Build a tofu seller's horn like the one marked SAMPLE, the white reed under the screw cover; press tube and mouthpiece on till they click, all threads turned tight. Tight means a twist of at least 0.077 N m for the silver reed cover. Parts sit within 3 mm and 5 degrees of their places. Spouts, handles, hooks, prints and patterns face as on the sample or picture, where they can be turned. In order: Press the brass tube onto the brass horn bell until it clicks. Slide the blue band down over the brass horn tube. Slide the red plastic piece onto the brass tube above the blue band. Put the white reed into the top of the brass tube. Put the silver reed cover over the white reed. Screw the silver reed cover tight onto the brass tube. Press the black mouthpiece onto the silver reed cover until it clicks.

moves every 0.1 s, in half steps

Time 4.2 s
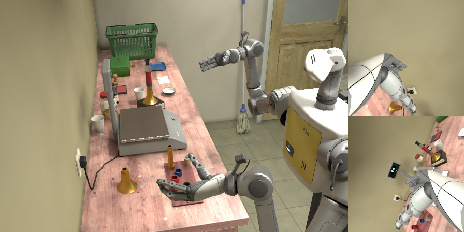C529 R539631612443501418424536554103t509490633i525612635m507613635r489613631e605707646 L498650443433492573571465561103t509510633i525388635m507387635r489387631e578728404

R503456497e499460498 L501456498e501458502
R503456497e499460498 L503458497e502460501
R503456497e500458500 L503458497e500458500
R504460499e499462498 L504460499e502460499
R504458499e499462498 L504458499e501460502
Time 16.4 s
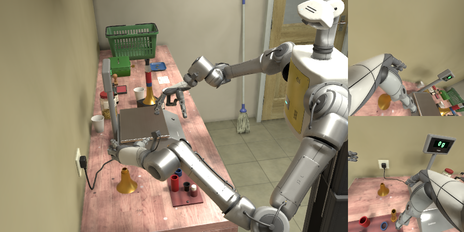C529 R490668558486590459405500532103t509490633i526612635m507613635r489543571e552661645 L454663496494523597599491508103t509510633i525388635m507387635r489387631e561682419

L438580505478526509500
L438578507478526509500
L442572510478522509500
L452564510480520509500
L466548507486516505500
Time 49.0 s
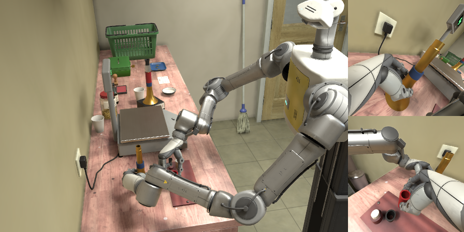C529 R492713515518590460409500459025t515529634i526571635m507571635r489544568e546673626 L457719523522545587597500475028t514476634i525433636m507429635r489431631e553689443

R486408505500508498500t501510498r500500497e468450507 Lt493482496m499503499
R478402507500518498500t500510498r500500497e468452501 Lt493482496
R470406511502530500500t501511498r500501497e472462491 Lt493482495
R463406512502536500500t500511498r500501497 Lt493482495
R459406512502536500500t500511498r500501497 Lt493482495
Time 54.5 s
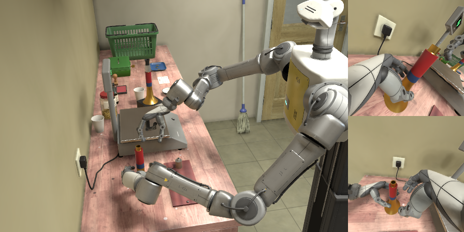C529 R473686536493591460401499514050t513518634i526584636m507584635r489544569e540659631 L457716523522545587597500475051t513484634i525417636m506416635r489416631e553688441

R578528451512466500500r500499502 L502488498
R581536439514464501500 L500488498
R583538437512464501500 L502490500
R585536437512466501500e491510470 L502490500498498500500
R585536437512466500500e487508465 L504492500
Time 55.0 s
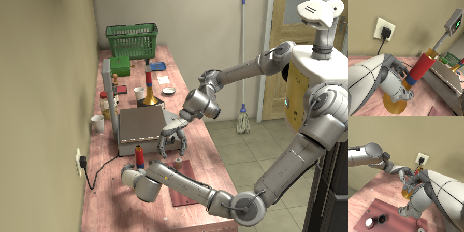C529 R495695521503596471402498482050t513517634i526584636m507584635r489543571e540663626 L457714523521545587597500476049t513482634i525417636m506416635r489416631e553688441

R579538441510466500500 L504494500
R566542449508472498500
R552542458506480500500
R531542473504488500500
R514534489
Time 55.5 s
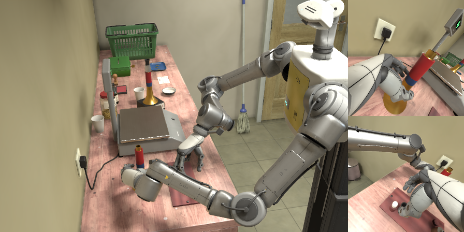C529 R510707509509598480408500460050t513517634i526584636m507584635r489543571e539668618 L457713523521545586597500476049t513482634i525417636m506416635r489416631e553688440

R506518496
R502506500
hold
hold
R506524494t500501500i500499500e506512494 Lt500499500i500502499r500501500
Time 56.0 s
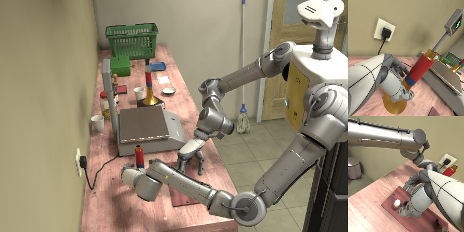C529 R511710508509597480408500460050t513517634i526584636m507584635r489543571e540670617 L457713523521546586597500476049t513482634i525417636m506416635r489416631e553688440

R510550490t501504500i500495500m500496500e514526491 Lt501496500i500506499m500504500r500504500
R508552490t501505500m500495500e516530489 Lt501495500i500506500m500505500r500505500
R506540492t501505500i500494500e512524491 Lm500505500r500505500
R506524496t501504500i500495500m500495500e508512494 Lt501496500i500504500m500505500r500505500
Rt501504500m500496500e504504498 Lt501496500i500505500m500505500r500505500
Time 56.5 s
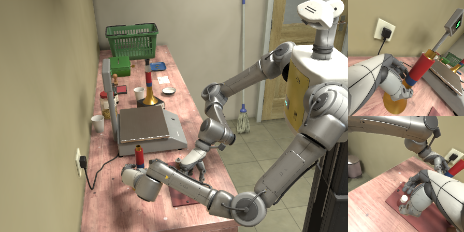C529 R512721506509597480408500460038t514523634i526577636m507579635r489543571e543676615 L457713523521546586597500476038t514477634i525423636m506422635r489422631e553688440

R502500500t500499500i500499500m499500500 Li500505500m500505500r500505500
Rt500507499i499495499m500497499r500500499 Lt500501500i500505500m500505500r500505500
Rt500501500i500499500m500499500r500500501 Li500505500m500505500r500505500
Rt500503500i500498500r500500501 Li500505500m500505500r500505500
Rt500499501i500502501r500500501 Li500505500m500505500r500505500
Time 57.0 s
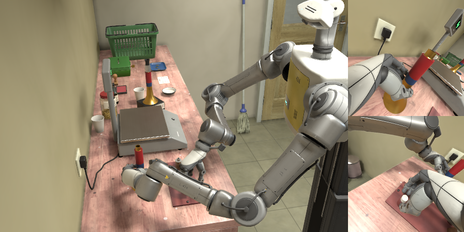C529 R512722506509597480408500460031t515527634i526573635m507576635r489543571e544676615 L457713523521546586597500476030t514477634i525431636m506430635r489430631e553688440

Ri500502500 Li500506500m500505500r500505500
Li500506500m501500500r500505500
L502498502t501492499i499503499m500501499r500505500
Lt502480496i498507497m500504498r500504500
Lt503469491i498512494m499507497r500504499
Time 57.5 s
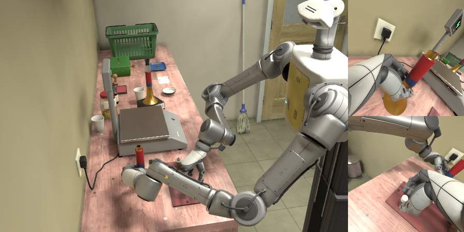C529 R512721505509597480408500460033t515526635i526575635m507576635r489543572e544676615 L457713523521546586597500476026t514477634i525435636m506433635r489436632e553688440

Lt503468490i498515494m500508497r500506498
Lt503468490i498517494m500509497
Rt501505500i500496500m500497500 Lt503469491
Rt501506500i500495500m500496500 L502498500t503469491
Rt501506500i500495500m500496500 Lt503469490
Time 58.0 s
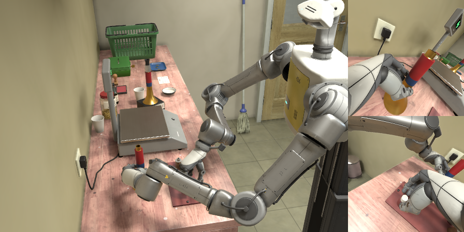C529 R512721506509597480408500460026t515530635i526572635m507573635r489543572e544676615 L457713523521546586597500476024t514475634i525436636m507434635r489436632e553688440

Rt501505500i500495500m500496500 Lt503468490
Rt501505500i500495500m500496500 Lt503468490
Rt501505500i500495500m500496500 Lt503468490
Rt501505500i500495500m500495500 Lt503469490
Rt500500499i500495500m500495500 Lt503469490
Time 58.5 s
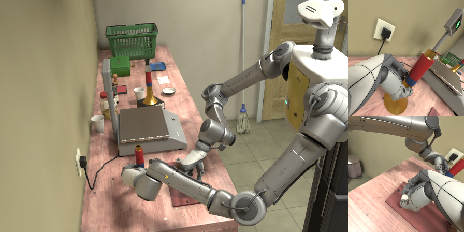C529 R512721506509597480408500460014t516536635i526565636m507567635r489543572e544676615 L457713523521546586597500476024t514475634i525436636m507434635r489436632e553688440

Rt500502499i500498500m499500500 Lt503469490
Rt501507498i499498499m500499499r500500499 Lt503469490
Rt501513497i499497498m500498498r500500497 Lt503469490
Rt501514496i499495498m500495498 Lt503469490
R502486500t501511497m500496498r500500497 Lt503469490
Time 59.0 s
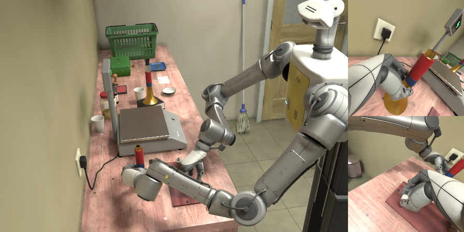C529 R512721506509597480408500460011t516538634i526564635m507567635r489543569e544676615 L457713523521546586597500476023t514475634i525436636m507434635r489436632e553688440

R502466500t501510497r500500497 Lt502469490
R502450502t501510497r500500497 Lt502469490
R502440502t501510497r500500497e476466501 Lt502469490
R490434506500504500500t501510497r500500497e472460501 Lt502469490r500506497
R469428513500510500500t501510497m500495498r500501497e472454503 Lt502469490i497515494
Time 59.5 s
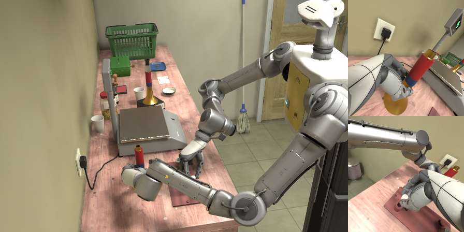C529 R511708506509597479408500461011t516538634i526564635m507567635r489544565e539670615 L457713523521546586597500476024t514475634i525436636m507434635r489436632e553688440

R451424518500514500500t501510497r500501497 Lt502469490
R439428521500516500500t501511497 Lt502469490r500505498
R435430523500518500500t501511497i499494498r500501498 Lt502469490
R435430525500518500500t501511497 Lt502469490
R435432525502518500500t500511496r500501499 Lt502469490
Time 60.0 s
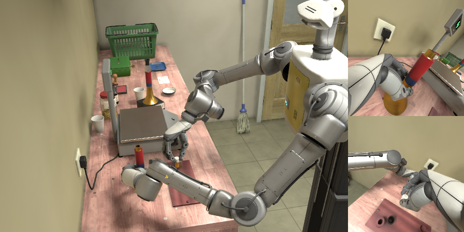C529 R495689512506597478403500476011t516538634i526564635m507567635r489545561e532657616 L457713523521546586597500476024t514475634i524436636m507434635r488436631e553688440

R435432523502518502500t500511496r499501499e478448497 Lt502469490
R433432523500520502500t500511496e480450495 Lt502469490
R431434525500520502500t500511497e482452493 Lt502469490
R429442527500520500500t500511497 Lt502469490
R425452529500518500500t500511497 Lt502469490
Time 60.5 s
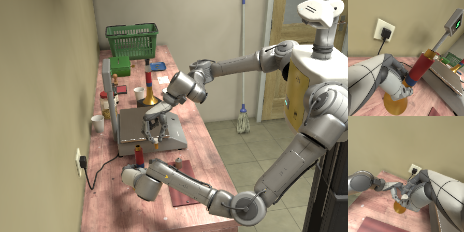C529 R475672518502597478400500494011t516538634i526564635m507567635r488546560e527644614 L457713523521546586597500476024t514475634i524436636m507434635r488436631e553688440

R427470527500516502500t500511497 Lt502469490
R435490523500514502500t500511497 Lt501469490
R453506518500510502500t500511497 Lt501469490
R476518511t500511496 Lt501469490
R492520506t500511496 Lt501469490
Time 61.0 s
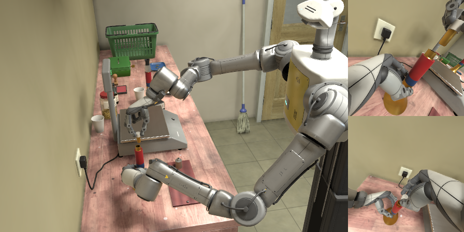C529 R459670524499597478400500504011t516538634i526564635m507567635r488546560e526641612 L457713523521546586597500476024t514475634i524436636m507434635r488436631e553688440

R500512502t500511496 Lt501469490r500504498
Rt500511497 Lt501469490
Rt500511497 Lt501469490
R502498500t500511497 Lt501469490
Rt500511497 Lt501469490r501503499
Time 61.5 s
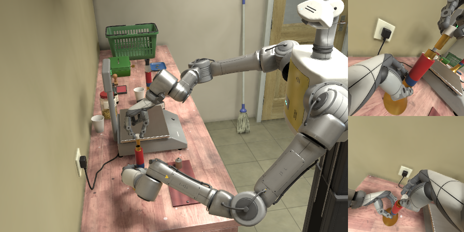C529 R459672524499597478400500504011t516538634i526564635m507567635r488546560e526642612 L457713523521546586597500476024t514475634i524436636m507434635r488436631e553688440

Rt500511497 Lt501469490
R502500500500500502500t500511497 Lt501469490
R502506496502500504500t500511497 Lt500469490
R502512496502500506500t500511496 Lt500469490
R502514498t500511496e500504498 Lt500469490
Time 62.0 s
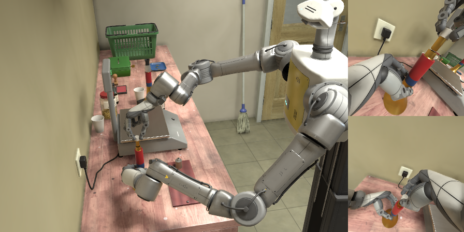C529 R459674523496598478400497504011t516538634i526564635m507567635r488546560e526644612 L457713523521546586597500476024t514475634i524436636m507434635r489436631e553688440

R502516500t500511496 Lt500469490
R502516502t500511497 Lt500469490
R504522500t500511497 Lt500469490
R504528500t500511497 Lt500469490
R502524500t500511497 Lt500469490
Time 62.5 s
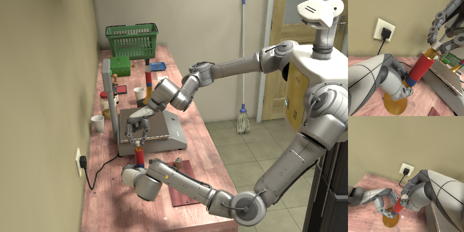C529 R459680523496598478400497504011t516538634i526564635m507567635r488546560e527646612 L457713523521546586597500476024t514475634i524436636m507434635r489436631e553688440

R502510502t500511497 Lt500469490i499515494
Rt500511497 Lt500469490
Rt500511497 Lt500469490
Rt500511497 Lt500469490
Rt500505498i499497499m500497499 Lt500469490m499509496
R502498500500502500500t500500499i500499500m500499500 Lt500469490
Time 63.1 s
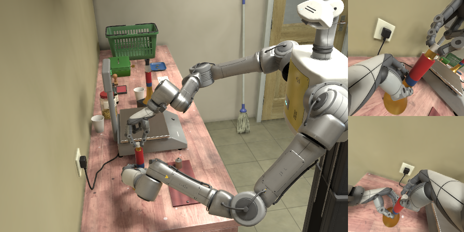C529 R458681523496598478400497504012t516537634i526564635m507567635r488546560e528647612 L457713523521546586597500476023t514475634i526436635m507434635r489436631e553688440

Rt500499500i500501500m500501500 Lt500469490
R504498500500500500500 Lt500469490
R508486506t500500501i500502500m500502500 Lt500469490
R513462517t500499500m500502500 Lt500469490
R525454525502492500500t499495500i500506500m500505500r500500501 Lt500469490
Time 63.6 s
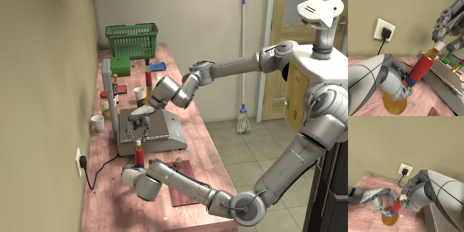C529 R460676525496598478400497504016t516535635i526567636m507569635r488546560e528646614 L456713523521546586597500476023t514475634i526436635m506434635r489436631e553688440

R539464532504476502500t499491499i499509499m500508500r500498505 Lt500469490
R550484538504466502500t498489500i500511500m500511501r501499506 Lt500469490
R560502543504464502500t498489499i500511500m500511500r501499506e529494573 Lt500469490
R556516538506464502500t499491500i500508500m500509500r500499506e529496565 Lt500469490
R543520528506464502500m500504500r500499505e526498551 Lt500469490
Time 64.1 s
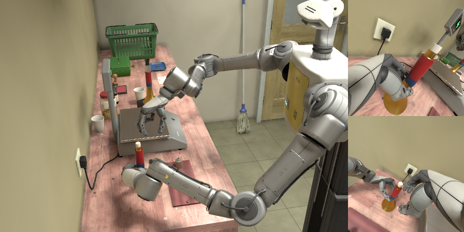C529 R474675535499598482404494473046t514520634i526582635m507584635r489544569e534643630 L457713523521546586597500476023t514475634i526436635m506434635r489436631e553688440

R533522519504464502500i500502500 Lt500469490
R527524515504464502500m500498500 Lt500469490
R525526517506464502500 Lt500469490
R527528517506464502500 Lt500469490
R529530515504464502500 Lt500469490
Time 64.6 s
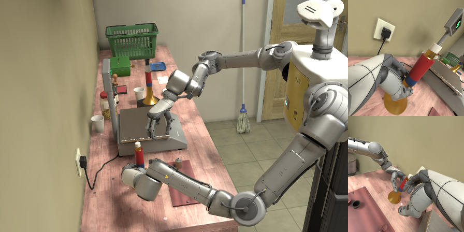C529 R481683540501599488419494442048t513519634i526583635m507583635r489544571e539643640 L457713523521546586597500476023t514475634i526436635m506434635r489436631e553688440

R527534515504466502500 Lt500469490
R527534515506466502500 Lt500469490
R527534515506464502500 Lt500469490
R527534515504464502500 Lt500469490
R527534517504466502500 Lt500469490
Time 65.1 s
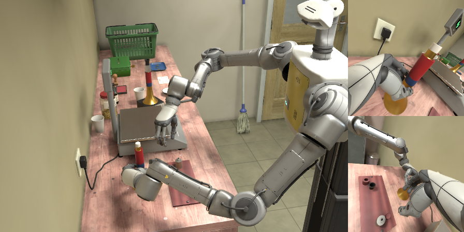C529 R488693545502600493443495418048t513519634i526583635m507583635r489544571e544641646 L457713523521546586597500476023t514475634i526436635m506434635r489436631e553688440

R529534515506464502500 Lt500469490
R527532513506464502500 Lt499469490
R525532513506464502500 Lt499469490
R524532511506466502500e494484498 Lt499469490
R524536511504468502500 Lt499469490
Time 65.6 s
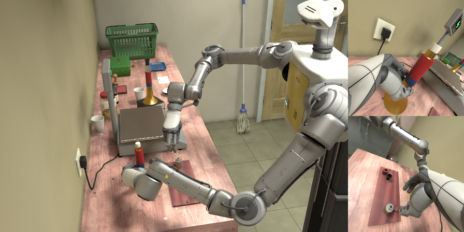C529 R494702549501600498473499404048t513519634i526583635m507583635r489544571e544638648 L457713523521546586597500476023t514475634i526436635m506434635r489436631e553688440

R522540511504474502500 Lt499469490
R518542509504484500500 Lt499469490
R512540504 Lt499469490
R506530500 Lt499469490
R502514500 Lt499469490
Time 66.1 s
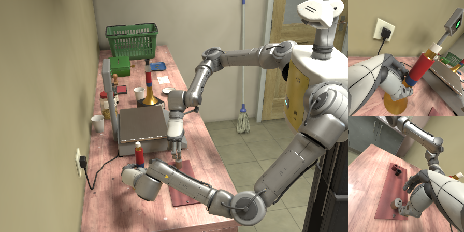C529 R497712550501600500483500402048t513519634i526583635m507583635r489544571e545642648 L457713523521546586597500476023t514475634i526436635m506434635r489436631e553688440

R502502500 Lt499469490
Lt499469490
Lt499469490
Lt499469490
Lt499469490
Lt499469490
Lt499469490
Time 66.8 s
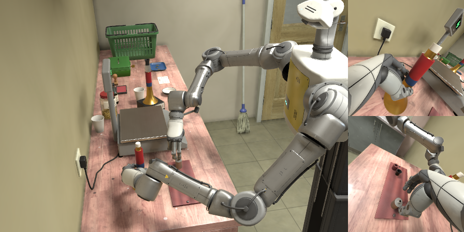C529 R497713551500600500483500402048t513519634i526583635m507583635r489544571e545642648 L457713523521546586597500476023t514475634i526436635m506434635r489436631e553688440

R502498498 Lt499469490r500503499
Lt499469490
Lt499469490
R502498498 Lt499469490
Lt499469490
R502504498t500502500i500499500m500498500 Lt499469490
R502528500m500499500 Lt499469490
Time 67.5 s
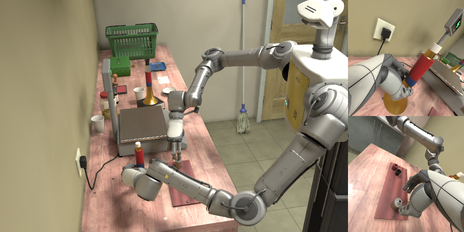C529 R497713550500600500483500402047t513519634i526583635m507583635r489544571e545642647 L457713523521546586597500476023t514475634i526436635m506434635r489436631e553688440

R502552502500498502500t500506499i500497500m500498500r500500499 Lt499469490
R502554502t500501500i500499500r500500501 Lt499469490
R502542502t500501500 Lt499469490
R502524500t500504500i500498500m500497500r500500499 Lt499469490
R502508498t500501500i500499500m500499500r500499500 Lt499469490
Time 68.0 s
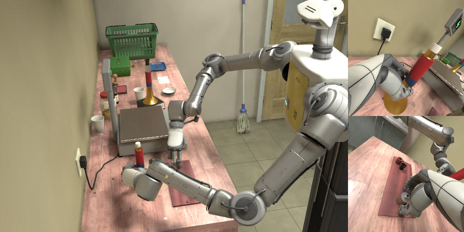C529 R497725551500600500483500401041t514523634i526581635m507580635r489544571e546649646 L457713523521546586597500476023t514475634i526436635m506434635r489436631e553688440

Rt500502500i500499500m500499500 Lt499469490
Rt500498500r500500501 Lt499469490
Lt499469490
Lt499469490i497515494
Rt500501500i500499500m500498500 Lt499469490
Rt501504500i500496500m500495500 Lt499469490
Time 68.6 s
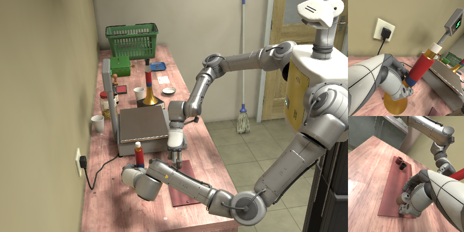C529 R497725551500600500483500401039t514523634i526579635m507578635r489543572e546649646 L457713523521546586597500476023t514475634i526436635m506434635r489436631e553688440

Lt499469490
Rt501504500i500496500m500495500 Lt499469490
Rt501504500i500496500m500495500 Lt499469490
Ri500496500m500495500 Lt499469490
Rt501503500i500496500m500495500 Lt499469490
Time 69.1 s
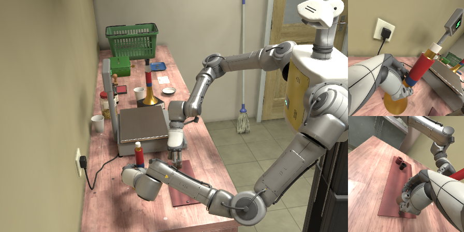C529 R497725551500600500483500401026t515528634i526572635m507570635r489543572e546649646 L457713523521546586597500476023t514475634i526436635m506434635r489436631e553688440

Rt500501500i500496500m500498500 Lt499469490r500502500
Rt500499500i500496500m500501500 Lt499469490
R502500500i500496500m500501500 Lt499469490
Ri500495500 Lt499469490r500504499
Rt501507499i500499500m500496499r500500499 Lt499469490
